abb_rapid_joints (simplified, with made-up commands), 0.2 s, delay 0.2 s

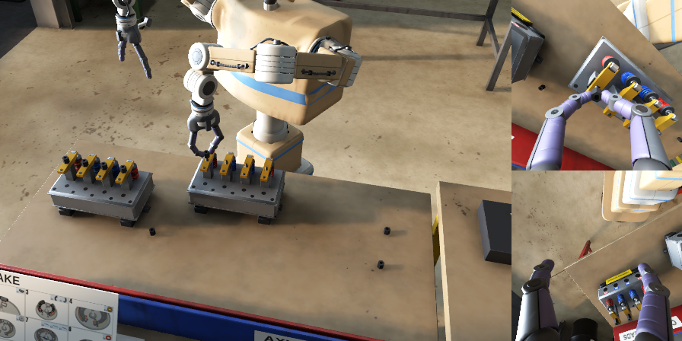R joints 143 43 -116 119 -83 37 69, 325 -307 298, 0 0 -100, 0 100 0, 126, tips 0 -74 146, 0 74 147. L joints 117 4 -107 96 -73 24 164, 368 80 196, 0 0 -100, -95 31 0, 10, tips 0 14 145, 0 -13 146. Torso joints 505. Base. Camera 1050 946 1142, -52 -51 -68, -70 71 1
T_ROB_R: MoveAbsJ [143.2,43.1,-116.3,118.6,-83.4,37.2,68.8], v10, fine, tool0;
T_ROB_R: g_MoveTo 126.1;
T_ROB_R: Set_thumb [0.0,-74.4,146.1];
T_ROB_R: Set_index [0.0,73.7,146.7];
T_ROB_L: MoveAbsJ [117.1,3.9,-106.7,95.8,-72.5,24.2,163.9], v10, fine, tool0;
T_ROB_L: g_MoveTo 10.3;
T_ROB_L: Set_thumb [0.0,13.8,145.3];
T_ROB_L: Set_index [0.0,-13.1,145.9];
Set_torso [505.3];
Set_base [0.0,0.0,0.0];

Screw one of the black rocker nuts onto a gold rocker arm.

T_ROB_R: MoveAbsJ [143.2,43.1,-116.3,118.6,-83.4,37.2,68.9], v10, fine, tool0;
T_ROB_R: Set_index [0.0,73.6,146.8];
T_ROB_L: MoveAbsJ [115.7,4.0,-107.1,96.3,-71.9,22.5,164.4], v30, fine, tool0;
T_ROB_L: g_MoveTo 0.0;
T_ROB_L: Set_thumb [0.0,0.6,139.6];
T_ROB_L: Set_index [0.0,7.9,136.0];
